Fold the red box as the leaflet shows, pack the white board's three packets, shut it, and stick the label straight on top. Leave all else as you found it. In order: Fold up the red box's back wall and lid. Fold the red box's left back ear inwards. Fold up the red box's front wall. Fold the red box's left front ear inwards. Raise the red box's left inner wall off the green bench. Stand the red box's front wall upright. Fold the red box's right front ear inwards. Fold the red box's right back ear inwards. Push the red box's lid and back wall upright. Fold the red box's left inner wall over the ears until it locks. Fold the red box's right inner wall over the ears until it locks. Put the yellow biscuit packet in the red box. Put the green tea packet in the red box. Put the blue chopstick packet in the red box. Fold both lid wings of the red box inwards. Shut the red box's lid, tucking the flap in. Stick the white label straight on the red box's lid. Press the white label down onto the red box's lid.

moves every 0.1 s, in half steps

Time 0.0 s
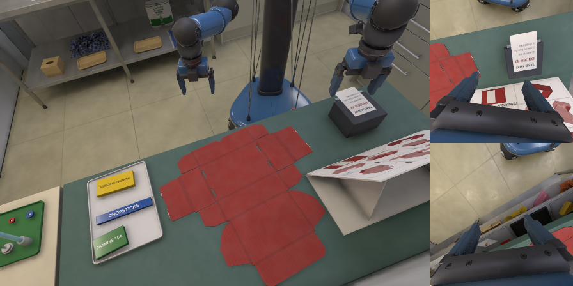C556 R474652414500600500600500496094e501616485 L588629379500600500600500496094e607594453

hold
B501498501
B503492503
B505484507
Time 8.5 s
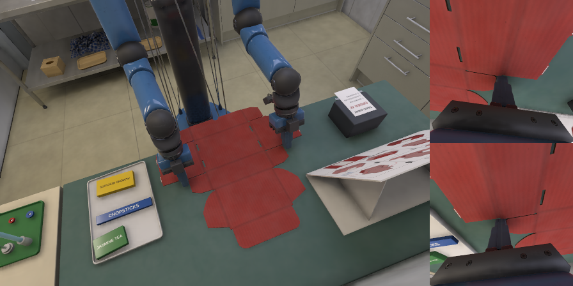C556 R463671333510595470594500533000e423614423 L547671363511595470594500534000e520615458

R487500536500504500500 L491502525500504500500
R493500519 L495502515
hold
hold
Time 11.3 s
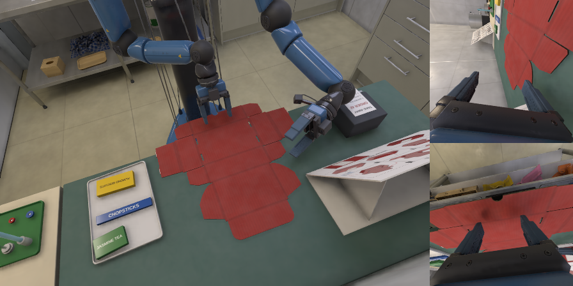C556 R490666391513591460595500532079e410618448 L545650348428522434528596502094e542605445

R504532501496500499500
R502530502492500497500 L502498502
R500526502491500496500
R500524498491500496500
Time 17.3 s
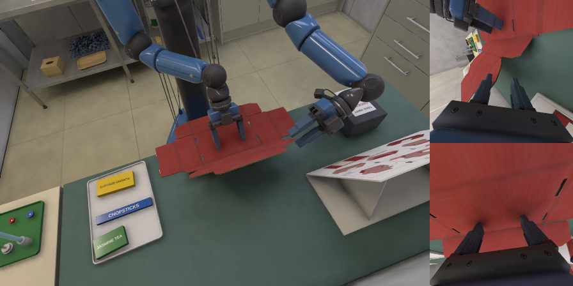C556 R501670367516586452595500532079e425617439 L547647353419547465555581480040e550596434

L503506492
hold
hold
L501502496
hold
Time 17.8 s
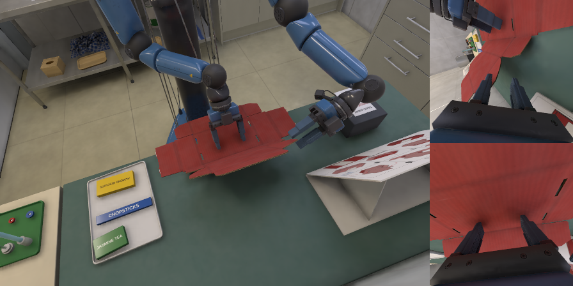C556 R501670367516586452595500532079e425617439 L547648352419547465555581479040e550595433

R493530503513500504500 L502516498507494497482
R493532503528500511500 L508542503519486493500
R493532505532500512500 L511562508530480491467
R493532505 L511566508532478491500
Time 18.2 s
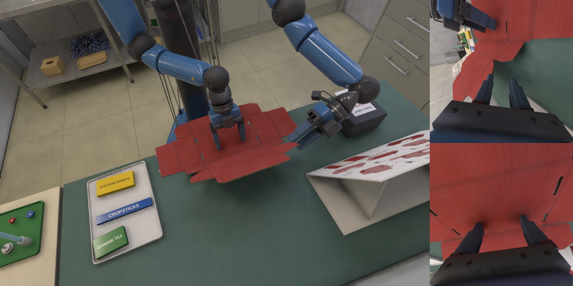C556 R501670367512593464595500532079e430616435 L549655354424555464560580495028e549596435

L497560508532476493472
L474556512533470496500
L462538522529476499500
L461510534517488505500
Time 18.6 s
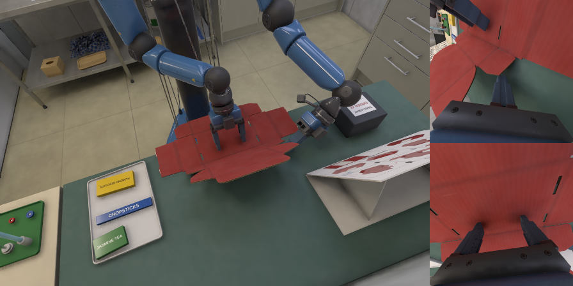C556 R501670367512593466595500532079e430616434 L544666357433565465560576525000e542603440

L467488539506500511500
L470478541498512514500
L467474537493516515500
L459476527493514517500
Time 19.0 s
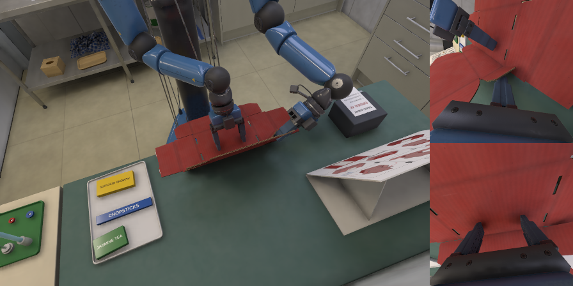C556 R501670367512593466595500532079e430616434 L537662366426559468555581522000e537608448

L450482518495512517500
L446490507496510513500
L446502496498506510500
L450510485
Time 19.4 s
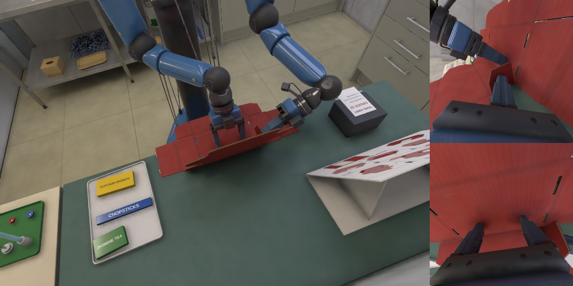C556 R501670367512593466595500532079e430616434 L526660368418550472548586516000e533610451

L454518475
L459524468
L484512485
L526484523
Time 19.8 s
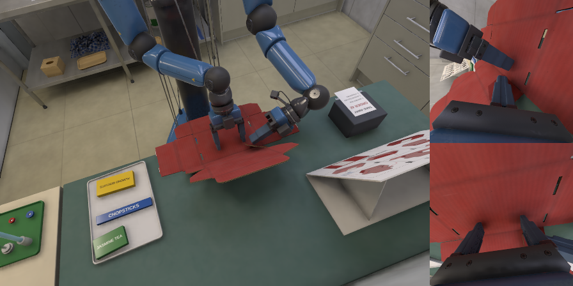C556 R501670367512593466595500532079e430616434 L518662365418550472547587516000e532610448

L561472547
L577480548500500502500
L554494552497500506500
L508508568496500509500
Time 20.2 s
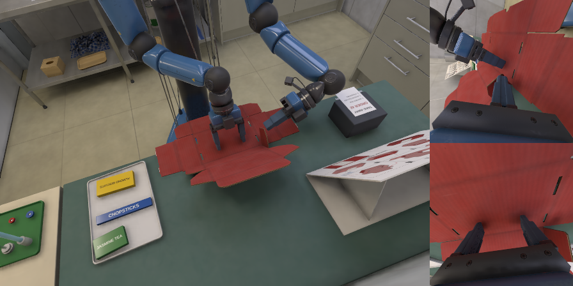C556 R501670367512593466595500532079e430616434 L531658376417548471546588515000e534612455

L473518585498502512500
L462518589498502514500
L458516586496502513500
L455514583495502515500
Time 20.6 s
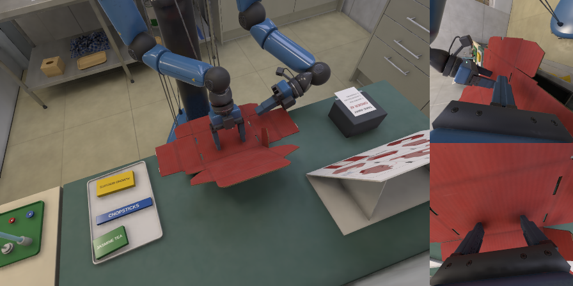C556 R501670367512593466595500532079e430616434 L523661395413539471538592512000e524617470

L451514581495506517500
L447512580495508517500
L448522574496508520500
L453540561496508520500
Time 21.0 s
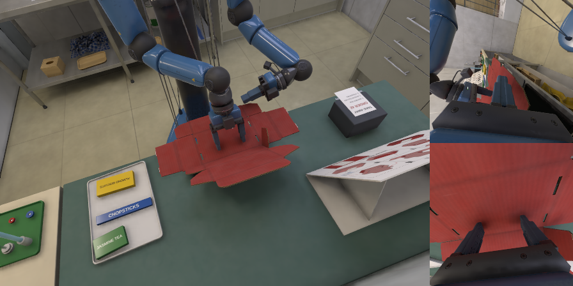C556 R501670367512593466595500532079e430616434 L512665413407526473525596507000e515618481

L467558535495504517500
L485570503498500514500
L498568475498498510500
L513540441499494506500
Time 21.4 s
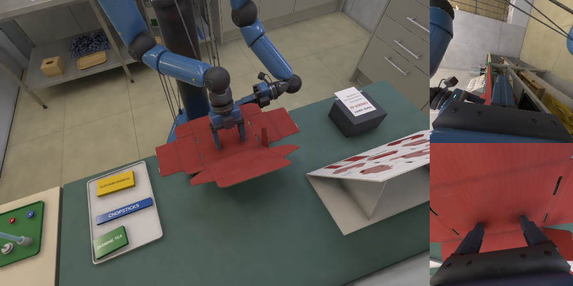C556 R501670367512593466595500532079e430616434 L507678416405515473514599503000e521618475

L522512423500488502500
L518502446
hold
hold
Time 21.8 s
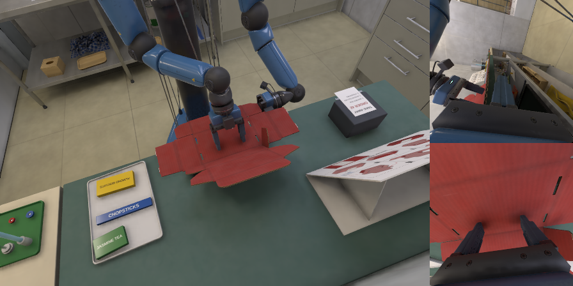C556 R501670367512593466595500532079e430616434 L510679405406513469513599503000e528616467

hold
hold
hold
L500500498
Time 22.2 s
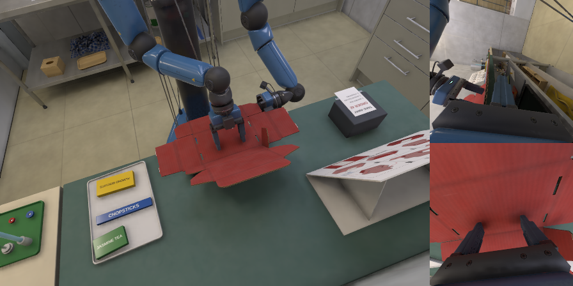C556 R501670367512593466595500532079e430616434 L510679406406514468513599504000e527616467

hold
hold
L500498498
L499480504502496500500
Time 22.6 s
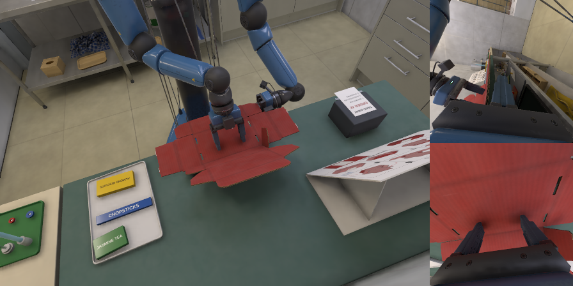C556 R501670367512593466595500532079e430616434 L510678406406514468513599504000e527616468

L496460509502494498500
L495450505503490494500
L498448498504486491500
L502446486504486487500
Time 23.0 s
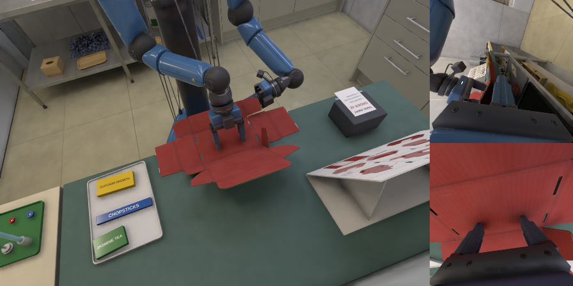C556 R501670367512593466595500532079e430616434 L509668407410521461519598509000e516618480

L504448476507486485500
L508456465509486481500
L514466454510486479500
L518476446510490479500
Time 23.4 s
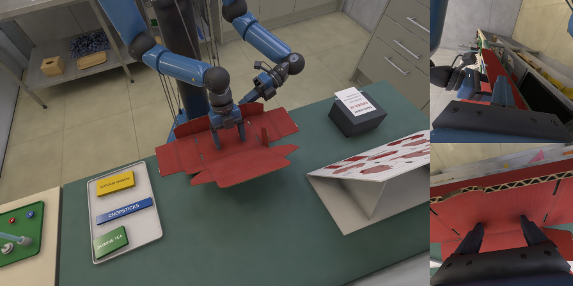C556 R501670367512593466595500532079e430616434 L511660400419537455532593519000e511618487

L518486442509494481500
L521502441509496483500
L522512447507498485500
L508508487504498491500
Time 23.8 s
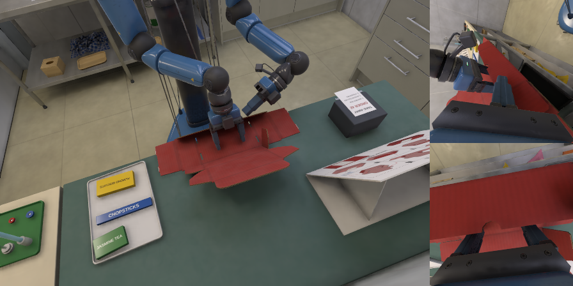C556 R501670367512593466595500532079e430616434 L514659391425549456543587524000e515618481

L494500535
L495514562502502500500
L505530564500506500500
L523540555500510500500
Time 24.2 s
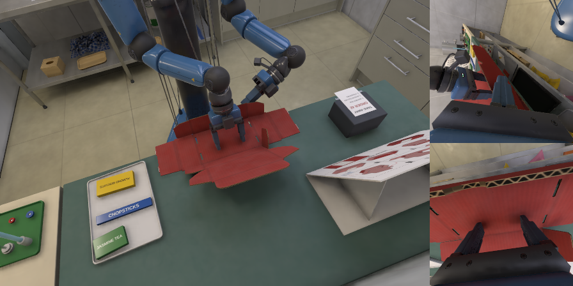C556 R501670367512593466595500532079e430616434 L514662403424550458544587523000e510618488

L535540543502510500500
L526526525
hold
hold
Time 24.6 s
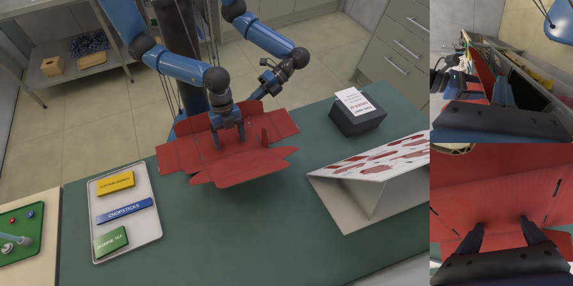C556 R501670367511593466595500532079e430616434 L518666408423550461545587522000e510618487

hold
L529500495500504500500
L554498491500506500500
L545490476
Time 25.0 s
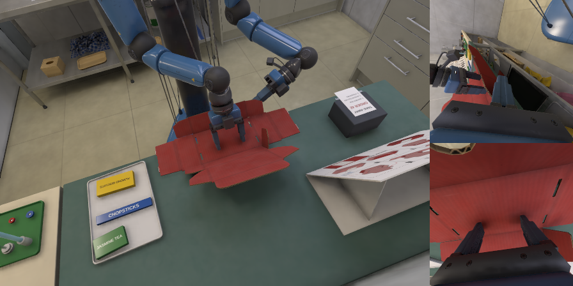C556 R501670367511593466595500532079e430616434 L525665407422550462545587521000e513618483

L522484459502502500500
L507482450502504500500
L499482449500506500500
L489486449500508500500
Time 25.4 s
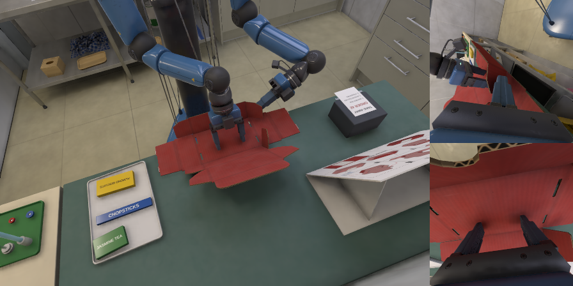C556 R501670367512593466595500532079e430616434 L525661398420550466546587520000e520618476

L478490453500508500500
L469496460500508500500
L461500467500510500500
L456508476500510500500
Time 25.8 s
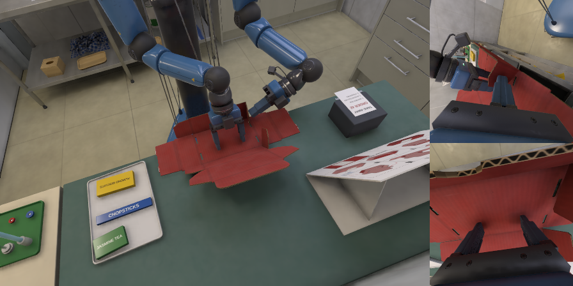C556 R501670367511593466595500532079e430616434 L518660390418550472548586516000e522617471

L454514486500508500500
L452518496
L462516499
L511498494500498502500
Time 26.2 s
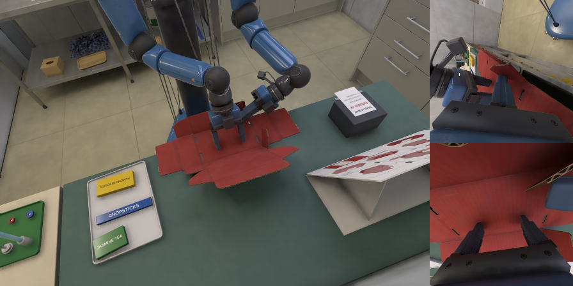C556 R501670367512593466595500532079e430616434 L509663389417550474548586515000e520618472

L565478489500496502500
L591478502500494498500
L594490521499492496500
L593508535496496487500
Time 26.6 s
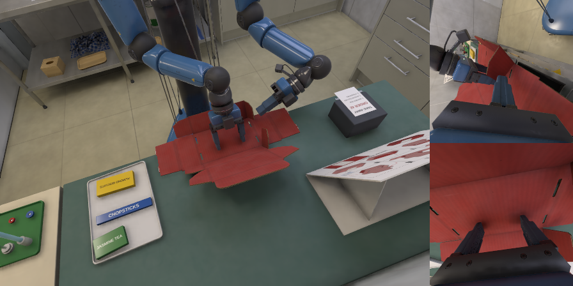C556 R501670367511593466595500532079e430616434 L528659392420552469549586516000e524617470

L592520541494500479500
L592528543493502472500
L590530544491502470500
L590532544491502470500
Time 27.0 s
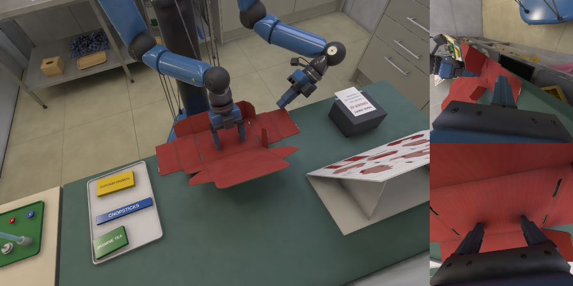C556 R501670367512593466595500532079e430616434 L548665402431564466566575510000e527617472

L584530541493502472500
L555520524497502483500
hold
hold
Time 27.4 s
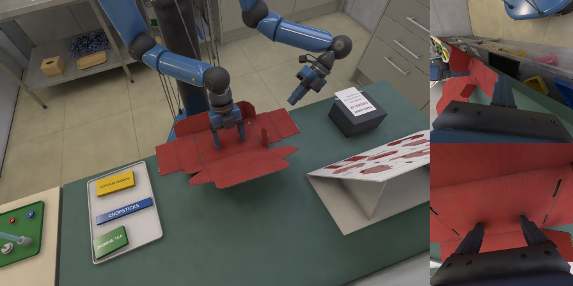C556 R501670367512593466595500532079e430616434 L557668407438570465573568507000e529617472

L501502496
L503506496
L503522496
L501538496
